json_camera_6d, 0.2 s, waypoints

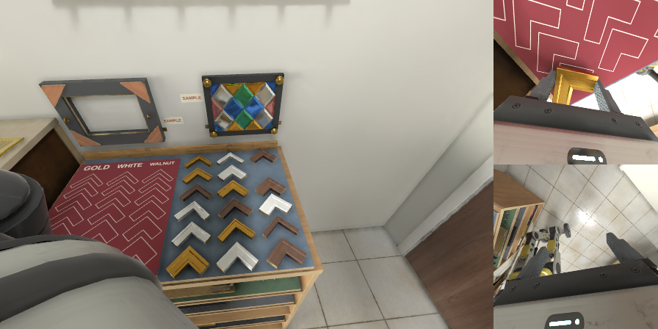R 440 209 48, 0 73 68, 82 39 -42, 110. L -487 201 485, 7 67 74, 78 43 -46, 71. Base. Head 35 43. Camera 545, 0 -73 -68
{"right": {"position": [0.440, 0.209, 0.048], "rotation": [0.574, -0.558, 0.600, 0.819, 0.392, -0.419], "gripper": 0.110}, "left": {"position": [-0.487, 0.201, 0.485], "rotation": [0.627, -0.602, 0.495, 0.776, 0.428, -0.462], "gripper": 0.071}, "base": [0.000, 0.000, 0.000], "head": [0.612, 0.749]}

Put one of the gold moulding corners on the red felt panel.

{"right": {"position": [0.440, 0.209, 0.048], "rotation": [0.574, -0.558, 0.600, 0.819, 0.391, -0.420], "gripper": 0.110}, "left": {"position": [-0.488, 0.202, 0.486], "rotation": [0.628, -0.600, 0.495, 0.776, 0.430, -0.462], "gripper": 0.061}, "base": [0.000, 0.000, 0.000], "head": [0.611, 0.749]}
